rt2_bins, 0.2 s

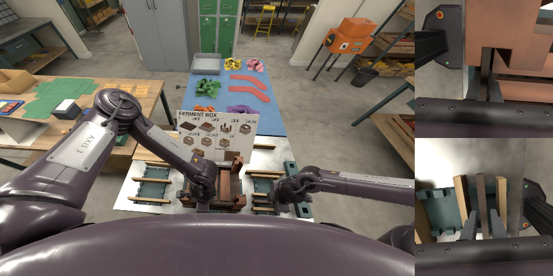R 251 -303 51, 0 0 -100, -100 7 0, 22. L 247 13 83, 0 0 -100, 100 -8 0, 11. Base. Head 0 55. Camera 127 -3 765, 57 0 -82, 0 -100 0

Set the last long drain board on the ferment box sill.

0 128 128 124 129 128 127 204 128 128 121 128 128 128 255 128 128 128 128 128
